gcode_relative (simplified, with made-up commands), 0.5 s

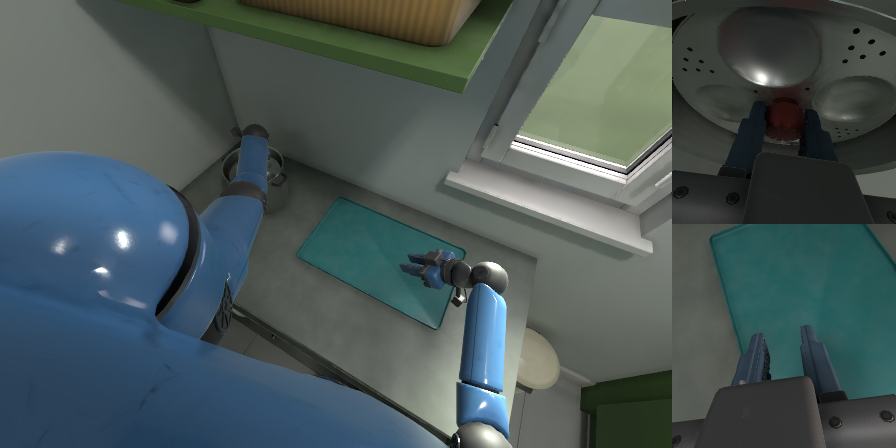R 526 68 160, 14 75 -64, 98 -18 0, 30. L 589 708 155, 15 44 -88, -95 33 0, 33. Base. Camera 94 41 877, 50 31 -81, 53 -85 0

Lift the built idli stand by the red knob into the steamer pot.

T2 G91 G1 X0.5 Y0.4 Z-5.1 A0.0 B0.0 C0.0 S51.6
